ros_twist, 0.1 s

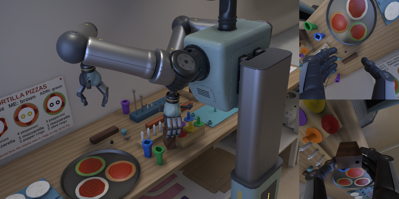R 263 120 140, 5 14 -99, -91 41 1, 56, tips 0 -37 144, 23 34 146, 0 37 147, -23 36 147. L 477 352 309, 0 -1 -100, 65 76 -1, 62, tips 0 41 144, 23 -39 146, 0 -39 147, -23 -39 147. Base. Camera -626 945 949, 68 -56 -47, -66 -75 -8

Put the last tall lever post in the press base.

right_twist: {linear: {x: 0.044, y: -0.097, z: 0.199}, angular: {x: 0.02, y: -0.04, z: -0.26}}
right_gripper: {position: 0.041}
right_thumb: {thumb_x: 0.000, thumb_y: 0.000, thumb_z: 0.000}
right_index: {index_x: 0.000, index_y: 0.000, index_z: 0.000}
right_middle: {middle_x: 0.000, middle_y: 0.000, middle_z: 0.000}
right_ring: {ring_x: 0.000, ring_y: 0.000, ring_z: 0.000}
left_twist: {linear: {x: 0.000, y: 0.000, z: 0.000}, angular: {x: 0.00, y: 0.00, z: 0.00}}
left_gripper: {position: 0.063}
left_thumb: {thumb_x: 0.000, thumb_y: 0.000, thumb_z: 0.000}
left_index: {index_x: 0.000, index_y: 0.000, index_z: 0.000}
left_middle: {middle_x: 0.000, middle_y: 0.000, middle_z: 0.000}
left_ring: {ring_x: 0.000, ring_y: 0.000, ring_z: 0.000}
cmd_vel: {linear: {x: 0.000, y: 0.000}, angular: {z: 0.00}}
